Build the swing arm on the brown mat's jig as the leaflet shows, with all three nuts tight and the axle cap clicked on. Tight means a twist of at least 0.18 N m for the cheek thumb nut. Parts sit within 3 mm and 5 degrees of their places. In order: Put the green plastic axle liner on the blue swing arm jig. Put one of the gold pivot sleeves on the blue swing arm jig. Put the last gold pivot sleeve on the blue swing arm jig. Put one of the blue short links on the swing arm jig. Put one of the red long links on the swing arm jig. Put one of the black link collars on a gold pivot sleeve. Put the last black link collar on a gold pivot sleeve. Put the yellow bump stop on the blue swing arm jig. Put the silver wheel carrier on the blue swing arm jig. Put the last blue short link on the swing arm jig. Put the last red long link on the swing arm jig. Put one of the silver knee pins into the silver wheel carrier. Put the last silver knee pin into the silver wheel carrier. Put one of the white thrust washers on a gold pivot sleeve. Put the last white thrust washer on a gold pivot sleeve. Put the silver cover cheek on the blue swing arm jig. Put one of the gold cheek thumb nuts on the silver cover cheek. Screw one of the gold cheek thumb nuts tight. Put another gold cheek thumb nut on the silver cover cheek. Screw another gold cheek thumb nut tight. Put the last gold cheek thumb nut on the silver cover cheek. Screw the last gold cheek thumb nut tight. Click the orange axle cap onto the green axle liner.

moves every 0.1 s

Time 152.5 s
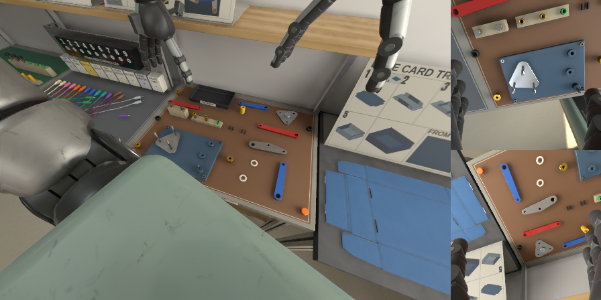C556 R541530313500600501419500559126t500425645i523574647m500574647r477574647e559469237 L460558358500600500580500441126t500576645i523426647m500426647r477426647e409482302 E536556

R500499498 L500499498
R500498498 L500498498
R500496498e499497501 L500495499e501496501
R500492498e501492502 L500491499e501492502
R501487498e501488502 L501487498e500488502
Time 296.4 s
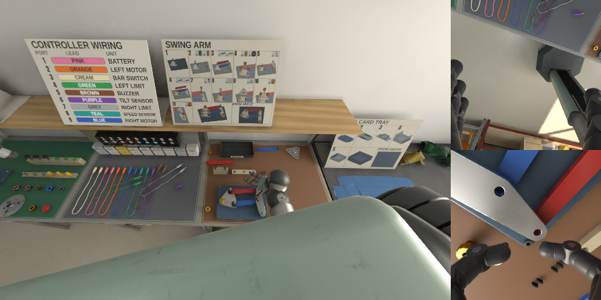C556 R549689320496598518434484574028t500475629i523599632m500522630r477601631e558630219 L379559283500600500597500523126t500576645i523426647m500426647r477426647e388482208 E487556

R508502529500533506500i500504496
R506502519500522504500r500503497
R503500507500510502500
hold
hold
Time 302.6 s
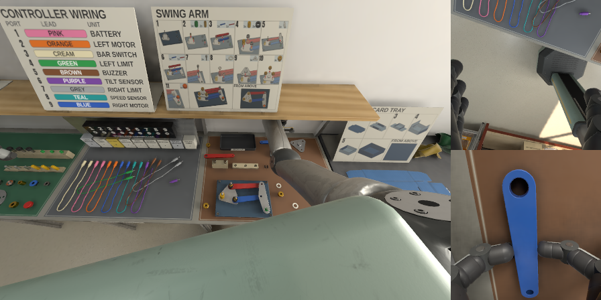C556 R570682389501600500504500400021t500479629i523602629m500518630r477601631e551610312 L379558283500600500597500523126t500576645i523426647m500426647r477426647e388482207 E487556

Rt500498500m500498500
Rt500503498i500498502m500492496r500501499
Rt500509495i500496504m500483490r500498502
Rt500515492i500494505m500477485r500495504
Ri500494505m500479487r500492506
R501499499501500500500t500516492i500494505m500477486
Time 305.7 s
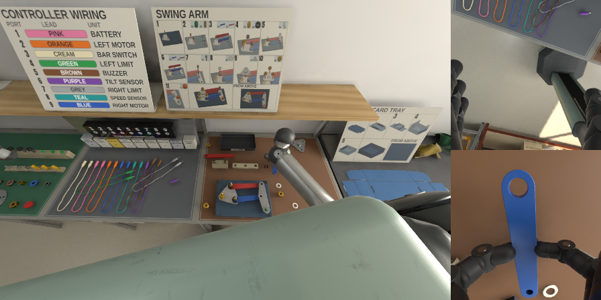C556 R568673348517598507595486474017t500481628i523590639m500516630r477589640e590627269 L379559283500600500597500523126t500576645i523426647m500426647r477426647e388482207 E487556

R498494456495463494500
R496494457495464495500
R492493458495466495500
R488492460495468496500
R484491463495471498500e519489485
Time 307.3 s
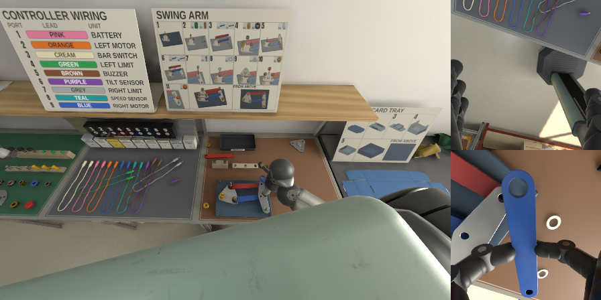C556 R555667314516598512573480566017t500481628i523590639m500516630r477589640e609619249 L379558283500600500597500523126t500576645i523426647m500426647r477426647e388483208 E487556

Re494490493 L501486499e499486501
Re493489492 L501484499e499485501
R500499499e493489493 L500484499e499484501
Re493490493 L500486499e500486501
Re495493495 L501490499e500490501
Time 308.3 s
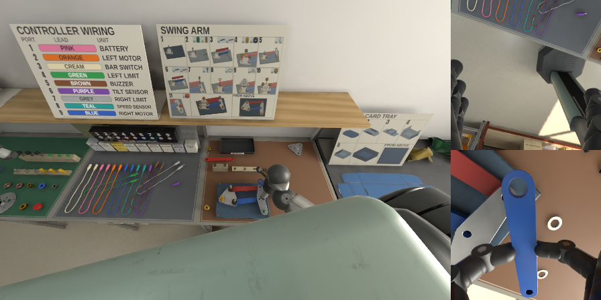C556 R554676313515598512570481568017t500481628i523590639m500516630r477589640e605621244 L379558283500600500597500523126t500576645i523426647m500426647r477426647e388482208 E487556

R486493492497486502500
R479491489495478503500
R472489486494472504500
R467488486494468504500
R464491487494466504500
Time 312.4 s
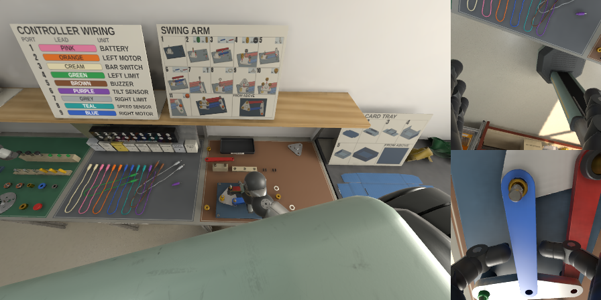C556 R527683303500600502490498599027t500476628i523591639m500521631r477590639e586630237 L379559283500600500597500523126t500576645i523426647m500426647r477426647e388482208 E487556

Rt500501501i500509493
Ri500508493r500506495
Ri500507494r500504497
Rr500504497
R501498499t500498500m500502500
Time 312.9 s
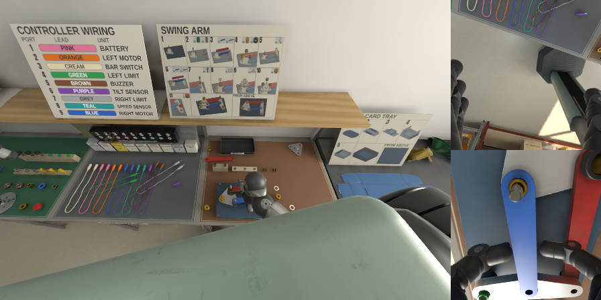C556 R527683303500600502490498600026t500477629i523601630m500521631r477597635e586630237 L379559283500600500597500523126t500576645i523426647m500426647r477426647e388482208 E487556

R501493499i500502499r500504496
R500487500501502501500m500502500r500504496
R496482506503513506500
R491479511504525510500r500506495
R487477515505531513500
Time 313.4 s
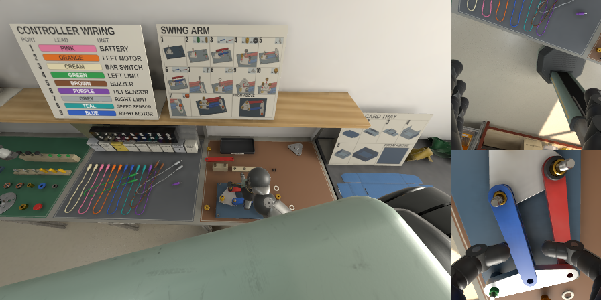C556 R523674307491599508516494598030t500475629i523603629m500523631r477599633e585630236 L379558283500600500597500523126t500576645i523426647m500426647r477426647e388482208 E487556

R486477520507530512500e491503503
R487483528509517505500e505502527
R487490537512503496500e516500551
R488495542513494490500e519495565
R488496543513490488500
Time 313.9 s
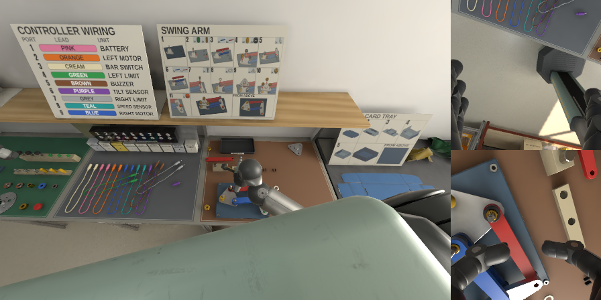C556 R516668326494595530530473592031t500475629i523603629m500523631r477603629e588630255 L379559283500600500597500523126t500576645i523426647m500426647r477426647e388482208 E487556

R490497536511491489500
R493498524508493491500
R497498512504496495500
hold
hold
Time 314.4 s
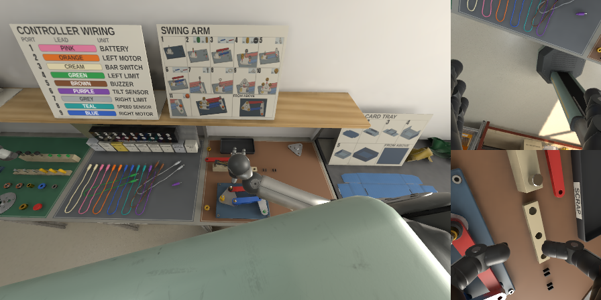C556 R513667336502592538519462590031t500475629i523603629m500523631r477603629e590626274 L379559283500600500597500523126t500576645i523426647m500426647r477426647e388482207 E487556

hold
hold
R501499500 L501501500
Re500505503 L501505499e500505502
Re501509506 L501509498e501510501
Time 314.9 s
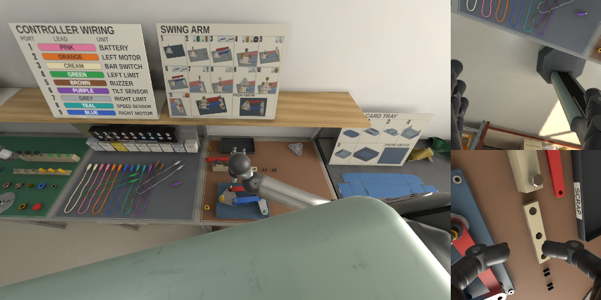C556 R513665336502592538519462591031t500475629i523603629m500523631r477603629e590625274 L379559283500600500597500523126t500576645i523426647m500426647r477426647e388482208 E487556

R501498499e501512508 L501512499e501514501
Re500514508 L502514499e501515502
Re499516508 L502516499e500518501
Re499517508 L501517499e500519501
Re498517509 L501518499e500519501
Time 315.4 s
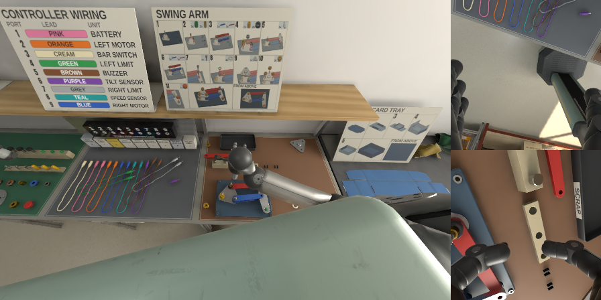C556 R513655336502592538519462590031t500475629i523603629m500523631r477603629e590623278 L379559283500600500597500523126t500576645i523426647m500426647r477426647e388481208 E487556

Re498517509 L501518499e500518501
R501500499e497516508 L501516499e500517501
Re497514506 L501514499e500515501
R501500500e497511505 L502511499e500511501
Re498508504 L502507499e500508501
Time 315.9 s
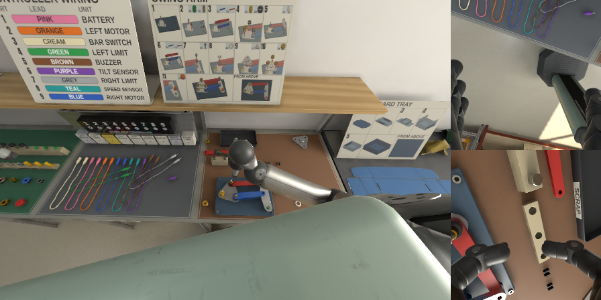C556 R513647336502592538519462590031t500475629i523603629m500523631r477603629e590623282 L379558283500600500597500523126t500576645i523426647m500426647r477426647e388482208 E487556

L501503499
hold
hold
L502500498
hold
hold
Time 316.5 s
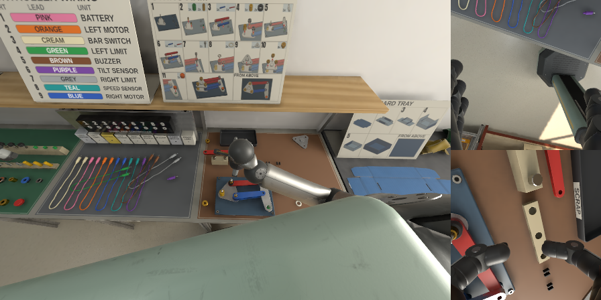C556 R513647336502592538519462590031t500475629i523603629m500523631r477603629e589623282 L379559283500600500597500523126t500576645i523426647m500426647r477426647e388482207 E487556

R489500506501506505500
R470499516502514512500
R457501524502519517500
R450504528501521519500
R450513528497517514500
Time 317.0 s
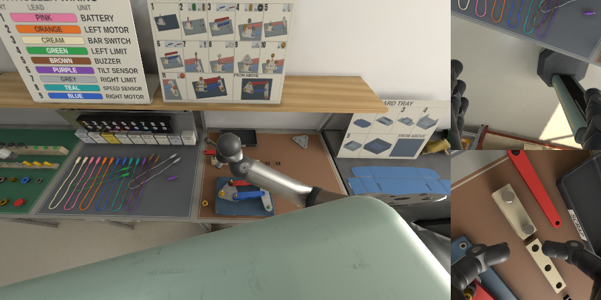C556 R496648345491591541550468581031t500475629i523603629m500523631r477603629e574627285 L379559283500600500597500523126t500576645i523426647m500426647r477426647e388482207 E487556

R453525528492511508500 L501499499
R462531527489501501500
R473532524488491495500
R487529522487478490500
R501524520486466488500
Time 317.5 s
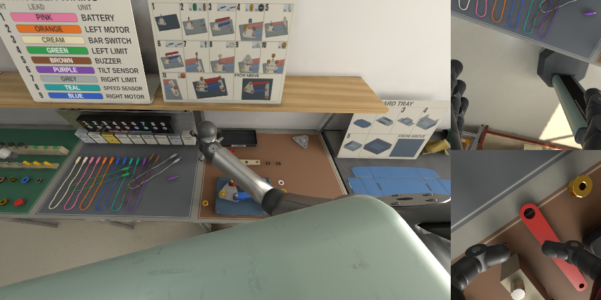C556 R478663359493598520544485589031t500475629i523603629m500523631r477603629e541627284 L379559283500600500597500523126t500576645i523426647m500426647r477426647e389482207 E487556

R507519516487463490500
R507514512488468493500
R505508507492480495500
R503503503497492498500
hold
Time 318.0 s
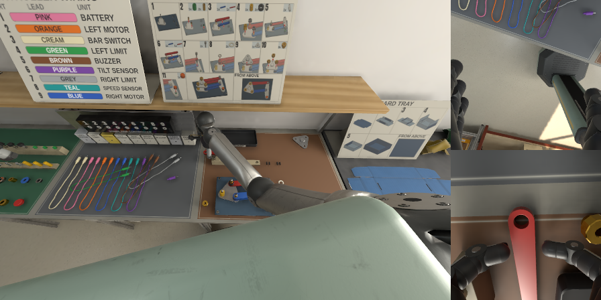C556 R480670364501600500497500600031t500475629i523603629m500523631r477603629e531621290 L379559283500600500597500523126t500576645i523426647m500426647r477426647e389482207 E487556

hold
R501499499
hold
R501500499
R500505499
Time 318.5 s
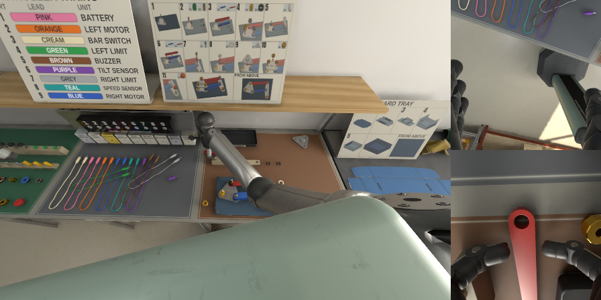C556 R480670364501600500497500600031t500475629i523603629m500523631r477603629e531622290 L379559283500600500597500523126t500576645i523426647m500426647r477426647e389482207 E487556

R500508499
R500505499
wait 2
R501500500t500501500
Rt500504500m500496500
Rt500505500m500495500
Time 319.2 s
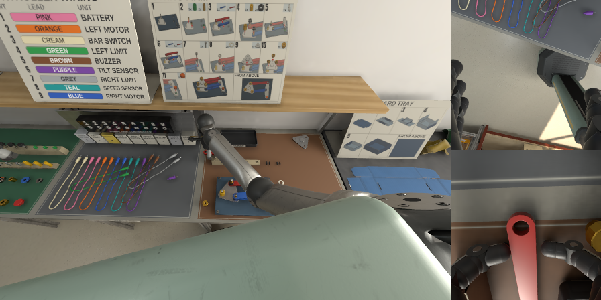C556 R480673365501600501498500600027t500477629i523603629m500522630r477603629e531621290 L379559283500600500597500523126t500576645i523426647m500426647r477426647e389482207 E487556

hold
Rt500503500m500495500
Rt500498500m500499500
Rt500505497i500497502m500489495r500498502
Rt500511493i500494505m500481488r500495504
Rt500515491i500494505m500477485r500492507
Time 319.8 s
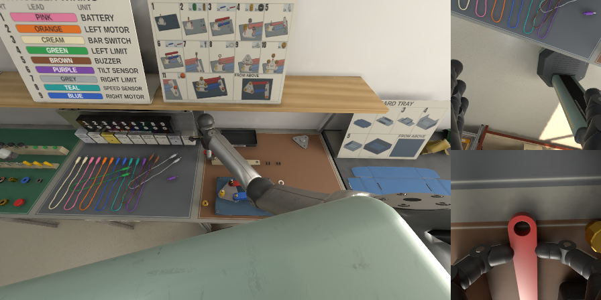C556 R480673365501600501498499600019t500479628i523600631m500517629r477600631e531621290 L379559283500600500597500523126t500576645i523426647m500426647r477426647e389482207 E487556

Rt500514492i500494505m500479486
Rt500516492i500494505m500477486r500494505
Ri500494505r500492506
Ri500494505r500492506
Rt500515492i500494505m500476485r500492506
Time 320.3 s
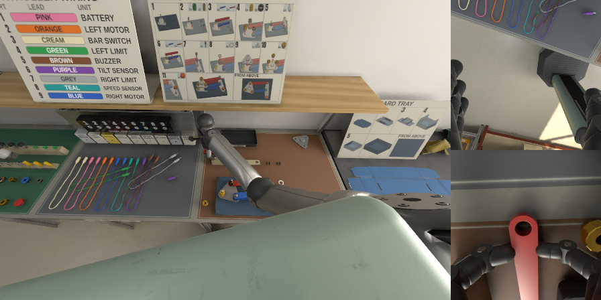C556 R480672365501600502498498600019t500480628i523597634m500517630r477596635e531622290 L379559283500600500597500523126t500576645i523426647m500426647r477426647e389482207 E487556

Ri500492506
R501501498499500500500
hold
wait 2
R502501498
hold
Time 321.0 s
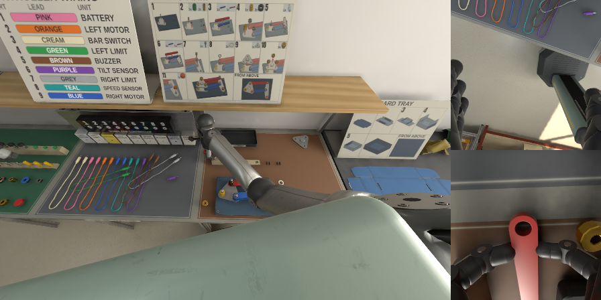C556 R480672365500600503498497600019t500480628i523594636m500517630r477594637e531622290 L379559283500600500597500523126t500576645i523426647m500426647r477426647e389482207 E487556

R502500498
R502499498
R501498498
R501497498
R501496499
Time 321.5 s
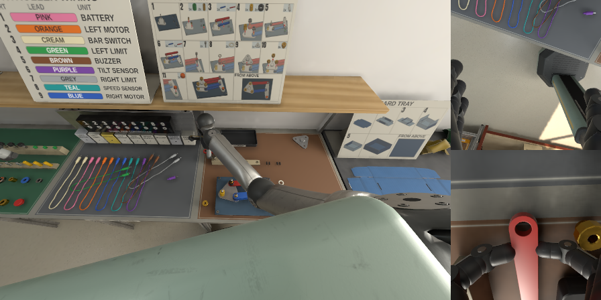C556 R480671365501600502497498600019t500480628i523592638m500517630r477591638e531622290 L379559283500600500597500523126t500576645i523426647m500426647r477426647e389482207 E487556

R501495499
R501494499
R501493499501500500500
R501492498504499500500
R500490496506497500500
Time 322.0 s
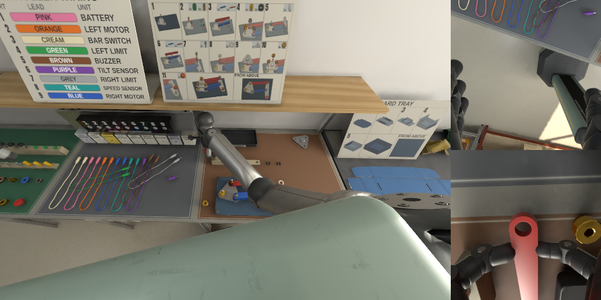C556 R480668364501600504497496600019t500480628i523589640m500517630r477589640e533622289 L379559283500600500597500523126t500576645i523426647m500426647r477426647e389482207 E487556

R500489495509496499500
R500488494511495499500
R500486494513494499500
R499485493514494498500
R499486492514494498500
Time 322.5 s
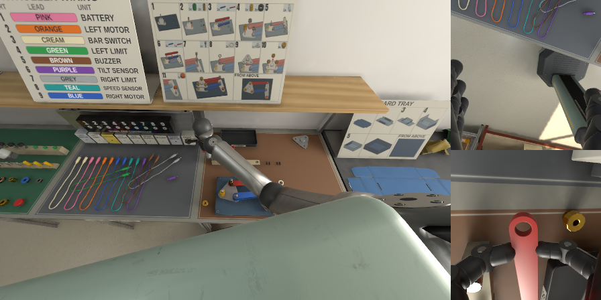C556 R479662362502597525487475596019t500480628i523589640m500517630r477589640e543626288 L379559283500600500597500523126t500576645i523426647m500426647r477426647e389482207 E487556

R499486493514494498500
R499487492514494497500
R499487491513493497500
R500488487510491496500
R501490480505488495500
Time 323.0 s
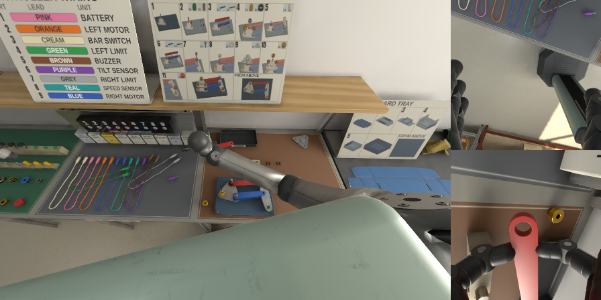C556 R478655357502587549473454584019t500480628i523589640m500517630r477589640e558623295 L379559283500600500597500523126t500576645i523426647m500426647r477426647e389482207 E487556

R502492473500485493500
R502494465495481492500
R503495460492477492500
R504496458490476492500
R504497459489477493500
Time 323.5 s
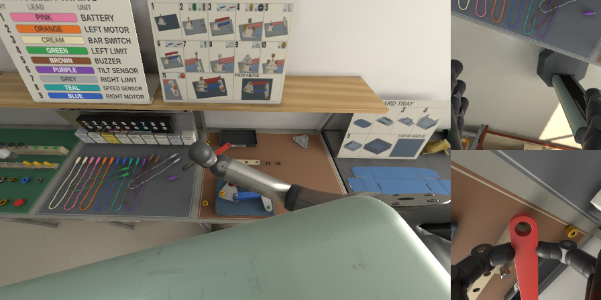C556 R479652339497591540437467570019t500480628i523589640m500517630r477589640e561628285 L379559283500600500597500523126t500576645i523426647m500426647r477426647e388482207 E487556

R503498466491480495500
R502498474493484496500
R502499483496490497500
R501499491498495499500
R502499496
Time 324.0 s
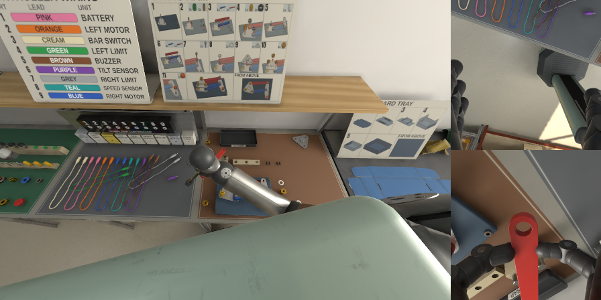C556 R479652326494596529419479555019t500480628i523589640m500517630r477589640e558633274 L379559283500600500597500523126t500576645i523426647m500426647r477426647e389482208 E487556

hold
hold
hold
R501500500 L501498499
Re501496501 L501495499e500495501
R501500499e502491500 L502490499e500491501
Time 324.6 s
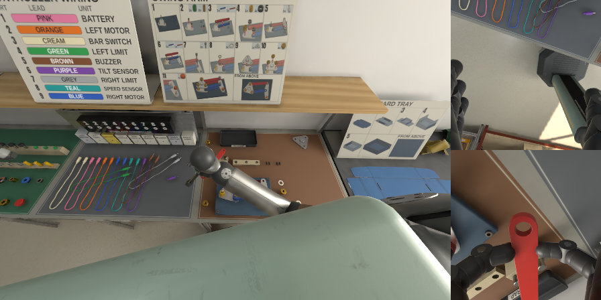C556 R479653326494596528419479555019t500480628i523589640m500517630r477589640e558633274 L379558283500600500597500523126t500576645i523426647m500426647r477426647e389483208 E487556

Re503487498 L502486499e499487501
Re504485497 L502484498e499485501
Re504483497 L502483498e499483501
Re504482497 L502481499e499481502
Re504481497 L501480500e500480502
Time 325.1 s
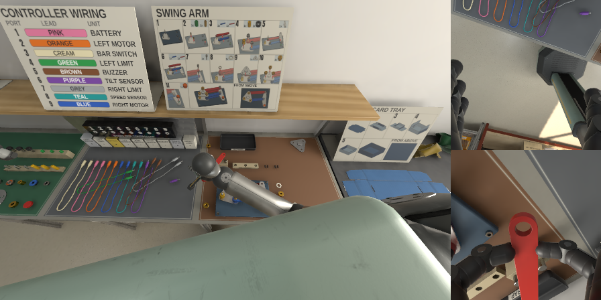C556 R479662326494596528419479555019t500480628i523589640m500517630r477589640e561634272 L379558283500600500597500523126t500576645i523426647m500426647r477426647e389483207 E487556

Re503481497 L501480499e500480502
R501499499e503482498 L502481499e499482501
Re502484498 L502484499e499485501
Re501487498 L501487499e500487502
R501498499 L501490499e500490502
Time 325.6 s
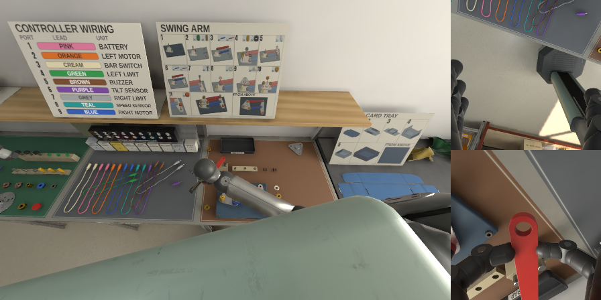C556 R479671326494596528419479555019t500480628i523589640m500517630r477589640e563634271 L379559283500600500597500523126t500576645i523426647m500426647r477426647e389483208 E487556

L502493499e500494501
hold
hold
R500499499499497499500
R498500498498493498500
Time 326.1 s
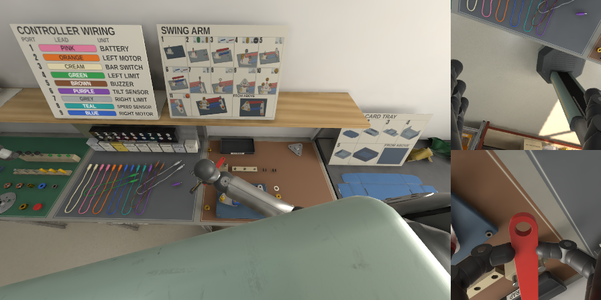C556 R479672326494596527417480552019t500480628i523589640m500517630r477589640e562633270 L379559283500600500597500523126t500576645i523426647m500426647r477426647e388482207 E487556

R495501496497487497500
R493503495495482497500m500475484
R492507495493479497500
R492511496493479499500
R493518497493483501500
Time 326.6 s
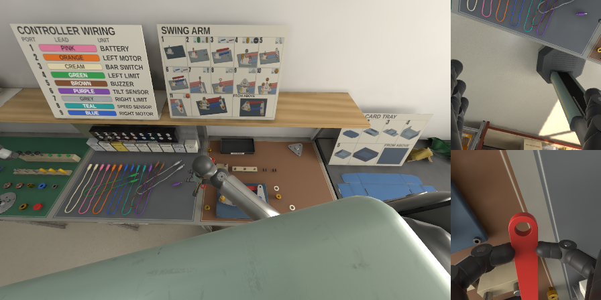C556 R475677324491599513403488523019t500480628i523589640m500517630r477589640e551635261 L379559283500600500597500523126t500576645i523426647m500426647r477426647e389482208 E487556

R495522498493488502500
R498522499494493503500
R500521499496497503500
R500514500498499502500
R500507500499500502500
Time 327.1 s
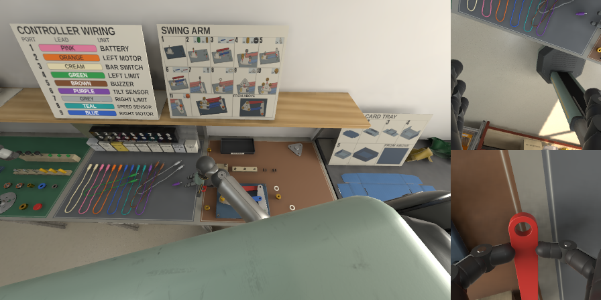C556 R473687323486599503402486514019t500480628i523589640m500517630r477589640e543634255 L379559283500600500597500523126t500576645i523426647m500426647r477426647e389482208 E487556

hold
R501500499500500500500
hold
hold
R502504500
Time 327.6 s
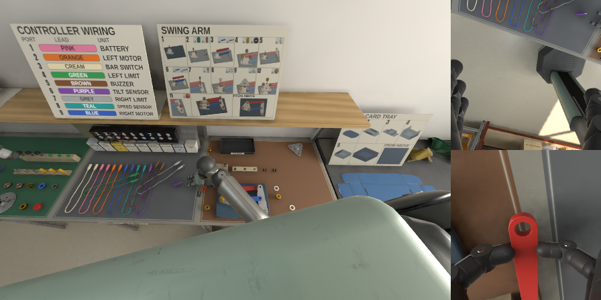C556 R473688323485599503402485514019t500480628i523589640m500517630r477589640e543634255 L379559283500600500597500523126t500576645i523426647m500426647r477426647e389482208 E487556

R502508500
R501509499
R501508499
hold
hold
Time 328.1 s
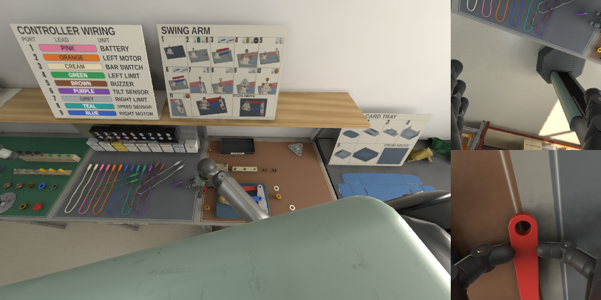C556 R473692323486599503402485514019t500480628i523589640m500517630r477589640e543635255 L379559283500600500597500523126t500576645i523426647m500426647r477426647e389482208 E487556

hold
R501500499t500511494m500480488
Rt500504499m500493497
Rt500499500m500499500
Rm500501500
Rt500499500
Rt500498500m500500499
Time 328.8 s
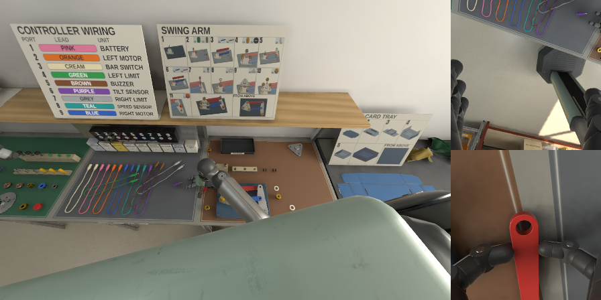C556 R473692323486599503402485514022t500479628i523589640m500520631r477589640e544635255 L379559283500600500597500523126t500576645i523426647m500426647r477426647e389482208 E487556

Rt500496500m500502499
Rt500494501i500504497m500504499r500504497
Rt500493501i500509494r500509494
hold
Rt500495502i500505496r500505496
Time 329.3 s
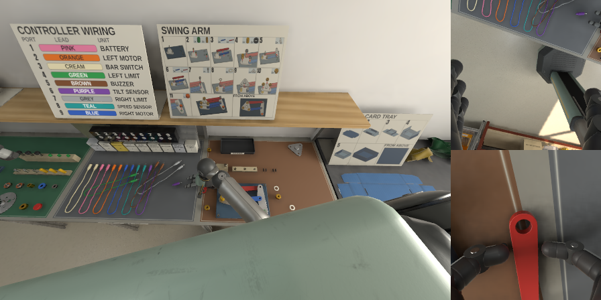C556 R473692323486599503402485514032t500474628i523596635m500523630r477596635e543635255 L379559283500600500597500523126t500576645i523426647m500426647r477426647e389482208 E487556

Ri500507494r500507494
Ri500506495r500506495
hold
Rt500498502
hold
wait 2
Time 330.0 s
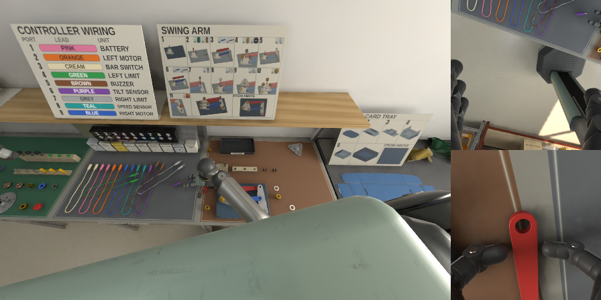C556 R473692323486599503402485514033t500473629i523602630m500524630r477602630e543635255 L379559283500600500597500523126t500576645i523426647m500426647r477426647e389482208 E487556

Rt500499502e499500506
hold
Re498499509
Rt500499502e498498511
Re498498512 L501499499
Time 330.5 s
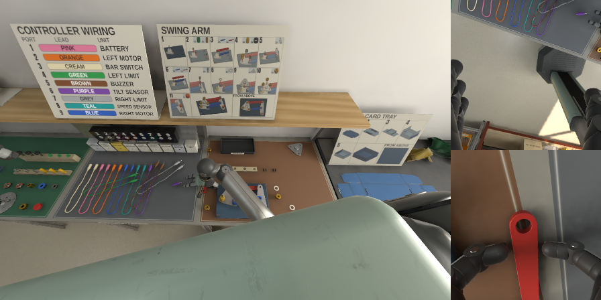C556 R473692323486599503402486515032t500474629i523602630m500524630r477602630e543634259 L379559283500600500597500523126t500576645i523426647m500426647r477426647e389482208 E487556

Re498498512
Rt500499502e498498514
Re499498516
Re500497517
Re502497519
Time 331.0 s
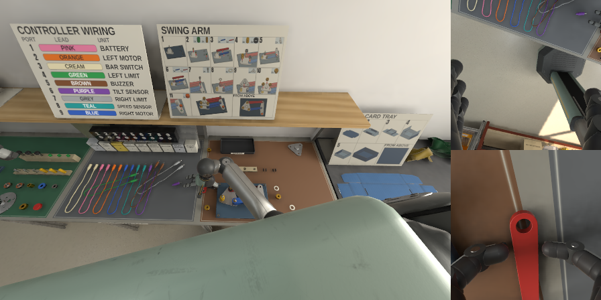C556 R473692323486599504402486515032t500474629i523602630m500524630r477602630e542633266 L379559283500600500597500523126t500576645i523426647m500426647r477426647e389482208 E487556

Re504496522
Rt500499501e506495524
Re509494527
Re512493529
Rt500500501e514491531
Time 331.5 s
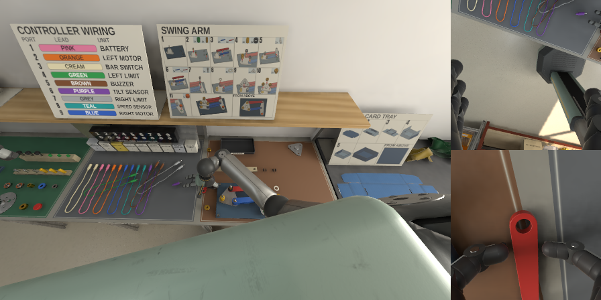C556 R473692323486599504402486515032t500474629i523602630m500524630r477602630e545630278 L379559283500600500597500523126t500576645i523426647m500426647r477426647e389482208 E487556

Re515489532
Re515488532
R501501499499499501500e515486531
Re514484531
Re512482531
